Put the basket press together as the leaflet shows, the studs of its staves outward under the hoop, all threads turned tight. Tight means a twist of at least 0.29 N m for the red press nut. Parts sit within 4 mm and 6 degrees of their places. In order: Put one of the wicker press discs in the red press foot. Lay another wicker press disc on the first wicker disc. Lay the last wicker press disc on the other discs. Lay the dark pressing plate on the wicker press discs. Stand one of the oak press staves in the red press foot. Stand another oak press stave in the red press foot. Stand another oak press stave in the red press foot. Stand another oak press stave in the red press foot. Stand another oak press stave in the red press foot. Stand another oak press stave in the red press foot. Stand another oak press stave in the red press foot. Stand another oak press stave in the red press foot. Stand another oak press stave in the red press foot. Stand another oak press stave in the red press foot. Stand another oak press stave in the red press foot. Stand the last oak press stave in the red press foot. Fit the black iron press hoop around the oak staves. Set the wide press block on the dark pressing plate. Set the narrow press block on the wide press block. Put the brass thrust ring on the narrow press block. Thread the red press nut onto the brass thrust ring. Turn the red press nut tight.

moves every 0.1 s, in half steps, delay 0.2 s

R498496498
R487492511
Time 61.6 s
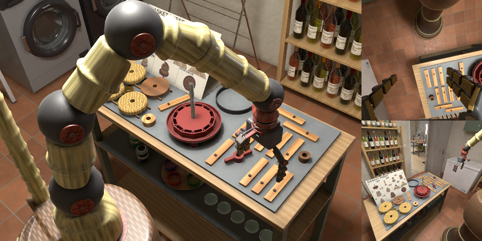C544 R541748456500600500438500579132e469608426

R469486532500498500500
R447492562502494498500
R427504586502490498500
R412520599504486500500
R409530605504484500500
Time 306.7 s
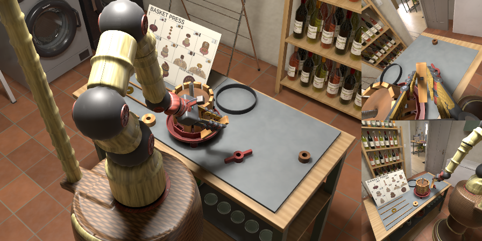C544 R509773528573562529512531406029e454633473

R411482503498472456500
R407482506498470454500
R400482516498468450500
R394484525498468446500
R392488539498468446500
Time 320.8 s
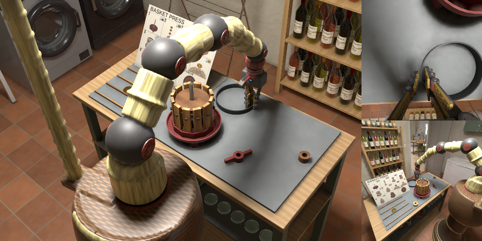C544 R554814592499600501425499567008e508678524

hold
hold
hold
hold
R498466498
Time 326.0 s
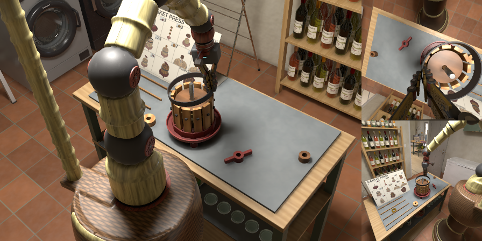C544 R510759560510599497405511530005e472620490

hold
hold
hold
R500498496
R500502496502502502500
R500506496
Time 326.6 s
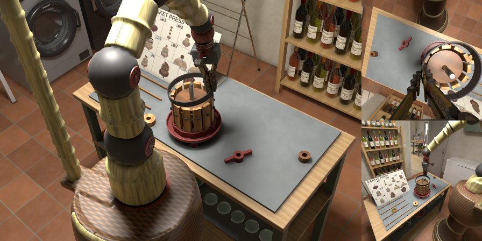C544 R510759560510599497405511530005e472620490

R500506496
R500506496
R498508496
R500508496
R500508496
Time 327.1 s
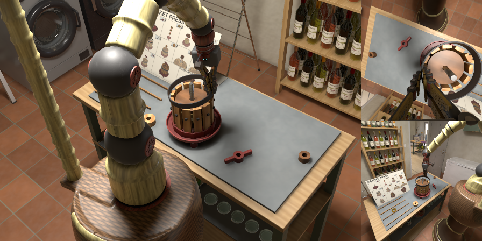C544 R510762560510599497405510531005e473621491

R504506496502500504500
R504506494
R506506495502502506500
R504506496
R502506496502500504500
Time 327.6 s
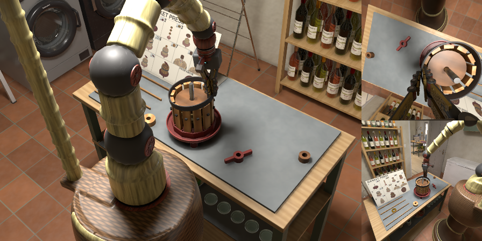C544 R511765559508600497405509531005e475623492

R500508496
R500510496502500504500
R502510496502500506500
R502508496501500508500
R500506498
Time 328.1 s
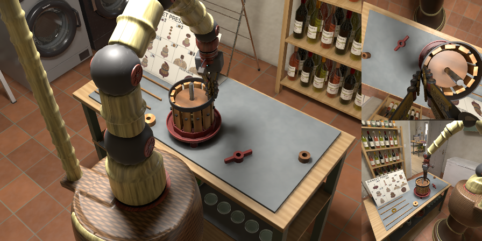C544 R511767559505600499405505531005e476624493

R498502498
hold
hold
R500494498500500502500
hold
R500496498
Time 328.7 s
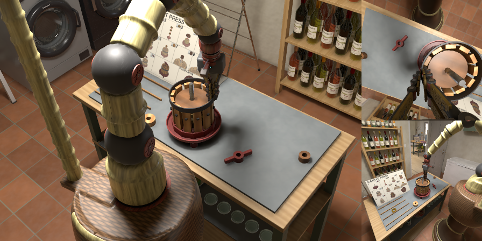C544 R512768559502600500405502531005e477624493

hold
hold
R500494496
hold
hold
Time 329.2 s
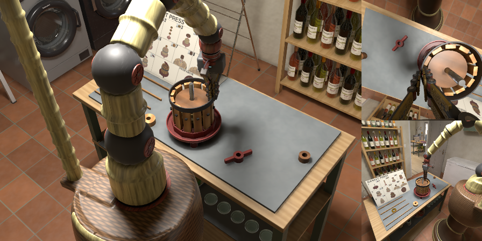C544 R511768559502600500405502531005e477624493

hold
R502498496500500500511
hold
hold
R500496498
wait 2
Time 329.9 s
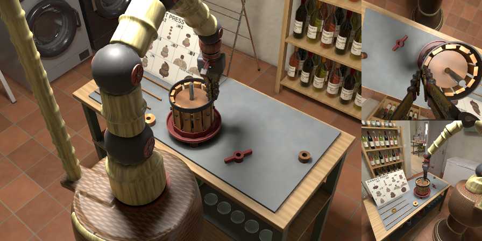C544 R512768559502600500405502531008e477624493

R500494496
R498486496
R498478496500500498500
R500474496
R500478496
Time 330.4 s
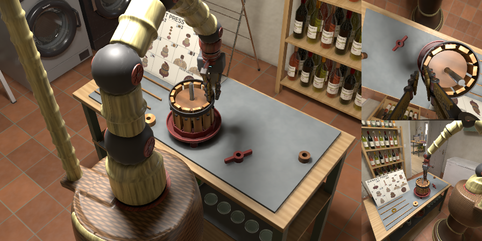C544 R511767559502600500405502531017e477623492

hold
hold
hold
hold
hold
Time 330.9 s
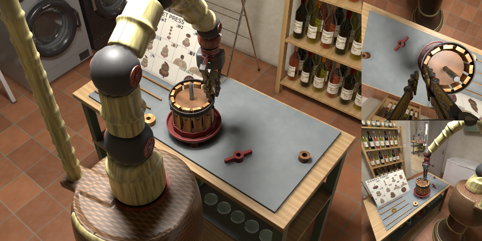C544 R511764559503600499405503531017e476622491

hold
hold
R493482517500510500483
R487470539498522500500
R481470555498544500500
R480482553498566500500
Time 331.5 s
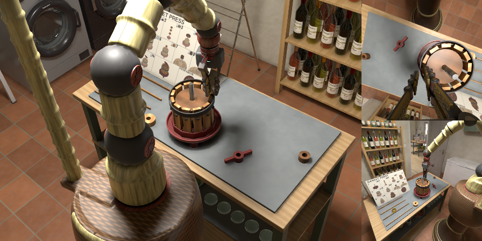C544 R510761563503600499407503537017e475622493

R480490545498578498500
R485492535498582498500
R486494525498582498500
R486494525498584498500
R484494527498582498500
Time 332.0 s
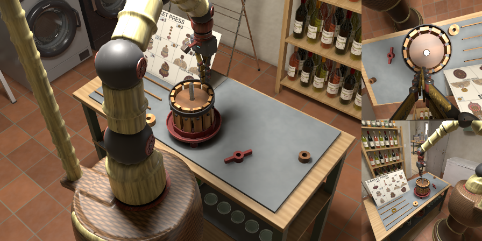C544 R505759574502600494449506586000e474625501

R482496529498582498500
R479496534500578498500
R477500538498572500500
R479512534500554500500
R486528525500534500500
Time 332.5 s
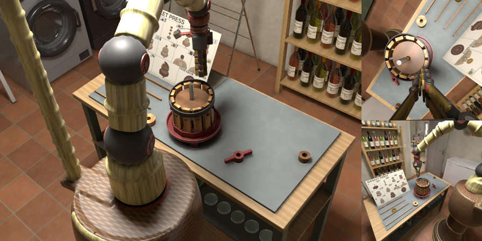C544 R500758583498600491515509598000e474629507

R493526511
R498514502
R500502496502500500500
hold
hold
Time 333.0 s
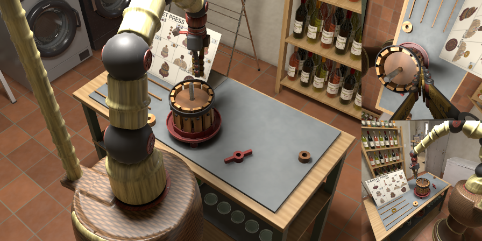C544 R498764587497600491530509595000e474632512

hold
hold
hold
hold
hold
hold
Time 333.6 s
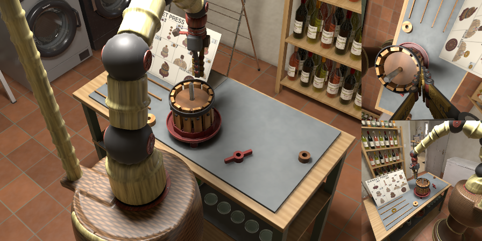C544 R498764587497600492530509595000e474632512

R500500498
R500504498
R500508500
R500508498
R500510496
R500510496
R500510498
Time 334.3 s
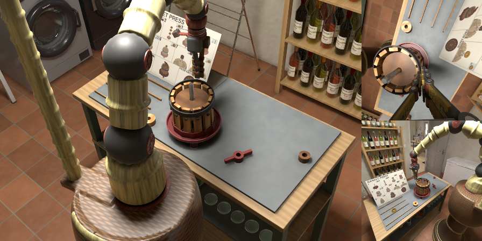C544 R498766588497600492530509595000e475634513

R500510498
R500508498
R502508500
R502510498
R502512496
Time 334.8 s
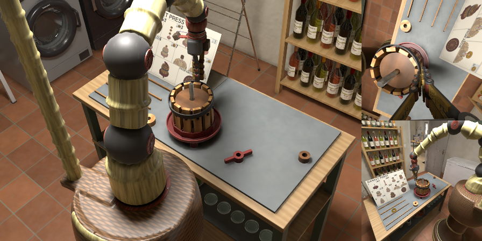C544 R498769588497600492530509595000e475635514

R500514496
R500514496
R500514494
R500514494
R501516492
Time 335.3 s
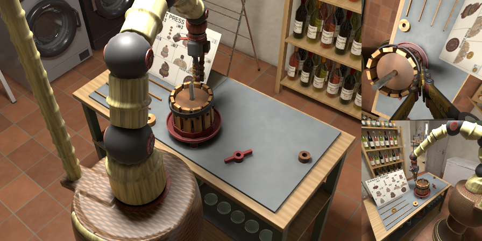C544 R498771589497600492530509595000e475637515

R499516492
R499516492
R499518490
R499520490
R497518492
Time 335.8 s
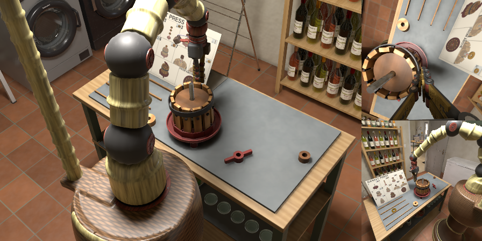C544 R498774589497600492530508595000e476638516

R497516492
R497514492498500500500
hold
hold
R497514490
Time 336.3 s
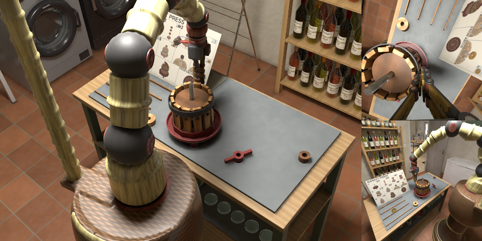C544 R498775589497600492530509595000e476639517

R497508492
R500484496
R504460504
R512440527506500498500
R517442543510500499500
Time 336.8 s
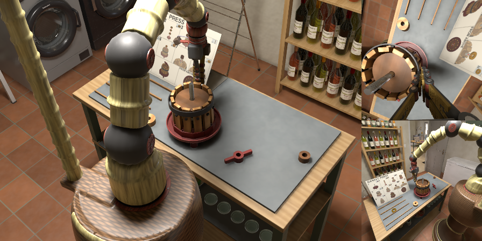C544 R498773589497600491530510595000e476638516

R518460552512500497500
R518484548512500497500
R513494533510500499500
R507498517
hold
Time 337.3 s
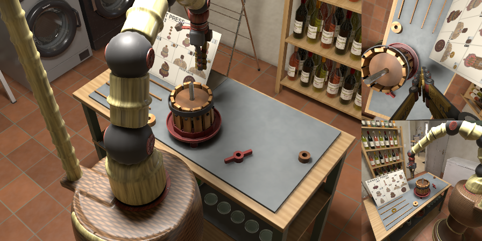C544 R502764600499600499530501595000e476637517

R500496496
hold
hold
hold
hold
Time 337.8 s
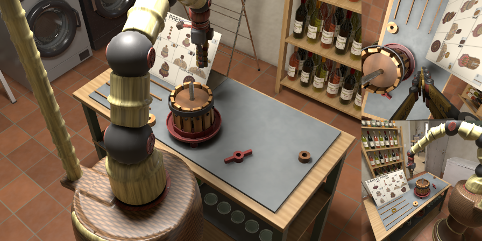C544 R502764602499600501530500595000e476637517

hold
hold
R506486472500490500500
R512478449502476500500
R518480427504454502500
R519494419504434502500
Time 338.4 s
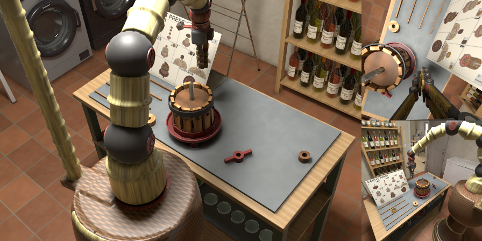C544 R503763598499600501523499597000e476634513

R516504423502422502500
R515504435504418502500
R515502445504416502500
R513498445504416502500
R513494443504418500500
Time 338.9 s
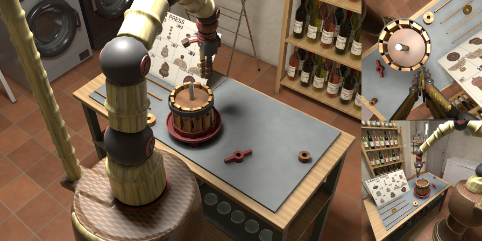C544 R508763580496600504459495591000e478628503

R513492439504418500500
R516492431502420502500
R516498429502428502500
R515512439502448502500
R510526455502468500500
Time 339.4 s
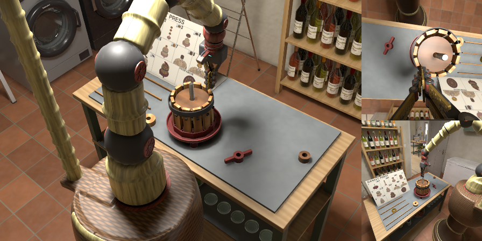C544 R511762565493600503410492544000e480623494

R506526476500484500500
R501518492
R500506498
hold
hold
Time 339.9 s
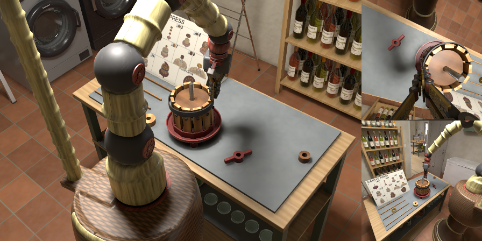C544 R513768560492600502405491529000e481625493

hold
hold
hold
hold
hold
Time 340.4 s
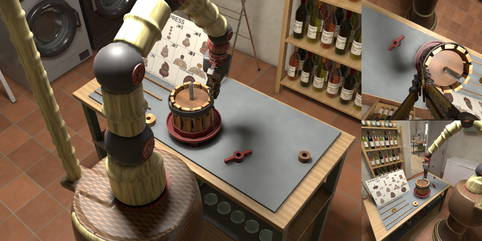C544 R513768559492600503405492530000e481625493

hold
R502498496
R506502497
R506506497
R504508496
R500508496
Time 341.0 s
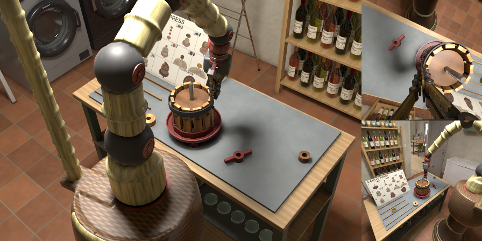C544 R513769559492600503405491530000e482625493

R500510496
R500510496
R500510496
R500508496
R500506496
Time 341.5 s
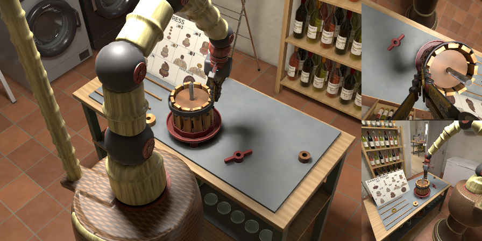C544 R513772559492600502405492530000e483627495

R500504496
R500504498
R500508498
R498512498
R498512498
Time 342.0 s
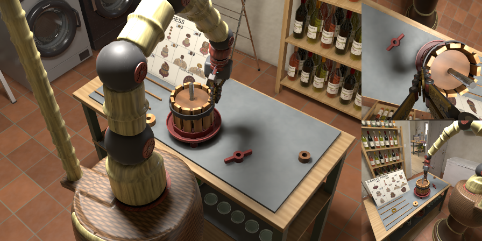C544 R514774559492600503405492530000e483628496

R496514496
R496516496
hold
hold
R500488496
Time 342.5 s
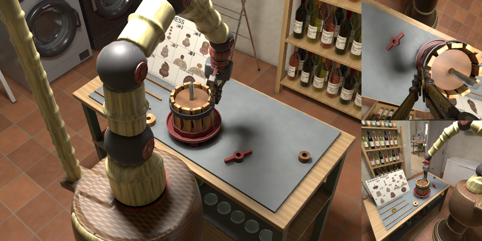C544 R514775559492600503405491530000e484629496

R508462495
R529442488498500496500
R548440478499500492500
R556460472497500490500
R554480478495500490500
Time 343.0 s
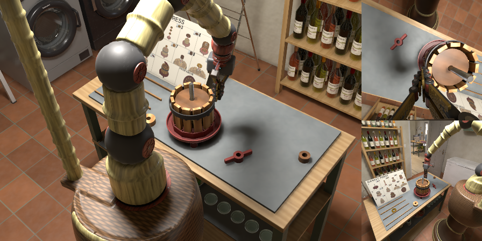C544 R519766558494600502405494530000e483624492

R537496485
R521500494498500496500
R508498497
hold
hold
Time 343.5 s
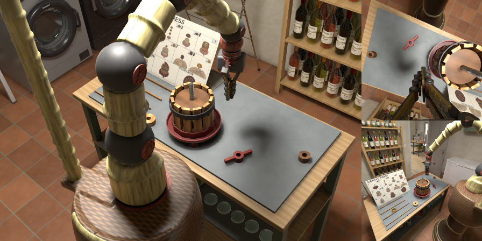C544 R527765555499600500405499530000e485624491

hold
hold
hold
R498498498
hold
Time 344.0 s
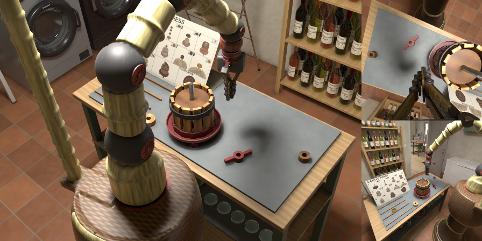C544 R527764555500600500405500530000e485624491

hold
hold
hold
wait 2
R477484488500490500500
R453476480500476498500
